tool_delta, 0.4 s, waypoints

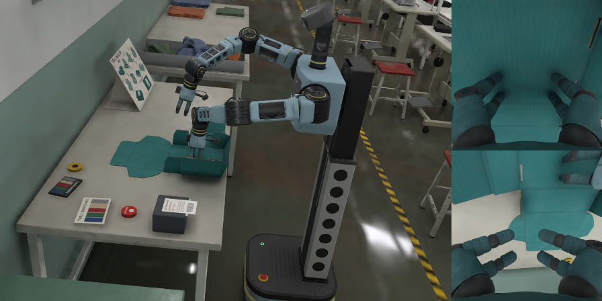R -126 866 1868, -24 97 -5, -4 -6 -100, 30, tips 19 -24 109, 19 23 109, -19 23 109, -19 -23 109. L -45 1010 1715, -5 100 0, -5 0 -100, 75, tips 19 45 131, 19 -46 131, -19 -46 131, -19 46 131. Base. Camera 1807, 4 48 87, 100 -8 0

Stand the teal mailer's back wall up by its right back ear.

R478489581506497499499t500500500i500501500m500500500r500499500 L501501515500498500514t500503501i500488499m500500500r500500500 B500500500
